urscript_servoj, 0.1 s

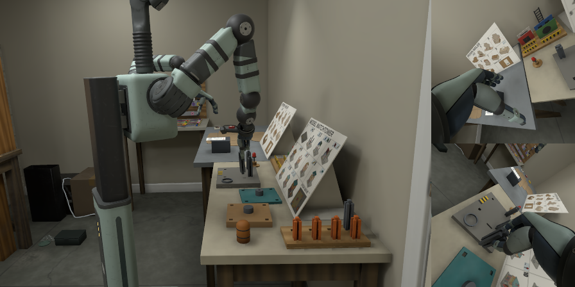R joints 139 10 -3 135 -30 9 -71, 378 -122 940, 0 0 -100, 50 86 0, 8, tips 12 25 104, 13 55 105, 6 37 59, -8 34 53. L joints 147 61 54 137 71 7 -18, 422 254 1073, 0 0 -100, -100 0 0, 81, tips 13 10 103, 18 -89 104, 3 -89 105, -11 -90 102. Torso joints 764. Base. Camera -286 -1162 1267, 46 86 -22, 88 -47 -4
servoj([2.4204, 0.1778, -0.0581, 2.3494, -0.5152, 0.1655, -1.2448]) # right
rq_move(230) # right
set_thumb([0.012, 0.025, 0.104]) # right
set_index([0.013, 0.055, 0.105]) # right
set_middle([0.006, 0.037, 0.059]) # right
set_ring([-0.008, 0.034, 0.053]) # right
servoj([2.5660, 1.0709, 0.9448, 2.3992, 1.2359, 0.1162, -0.3152]) # left
rq_move(0) # left
set_thumb([0.013, 0.010, 0.103]) # left
set_index([0.018, -0.089, 0.104]) # left
set_middle([0.003, -0.089, 0.105]) # left
set_ring([-0.011, -0.090, 0.102]) # left
set_torso([0.764])
set_base([0.000, 0.000, 0.0000])

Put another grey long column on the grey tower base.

servoj([2.3611, 0.0420, 0.0982, 2.3257, -0.4676, 0.2962, -1.0830]) # right
rq_move(255) # right
set_thumb([0.013, 0.028, 0.104]) # right
set_index([0.013, 0.052, 0.104]) # right
set_ring([-0.008, 0.034, 0.052]) # right
servoj([2.5666, 1.0724, 0.9448, 2.3997, 1.2358, 0.1159, -0.3159]) # left
set_base([0.000, 0.000, -0.0002])
